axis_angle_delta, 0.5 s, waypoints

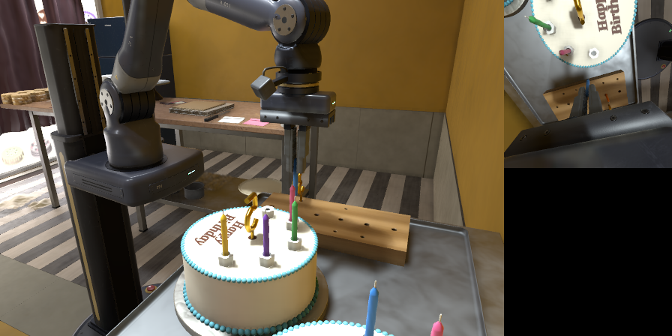R 585 -85 178, 0 0 -100, -99 -13 0, 7. Base. Camera 825 -585 378, -52 78 -35, 84 54 -2

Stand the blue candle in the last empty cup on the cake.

position: -2.3 -5.7 0.8; rotation: -0.88 -0.16 -0.44 0.4; gripper: 0.4
base: 0.0 0.0 0.0
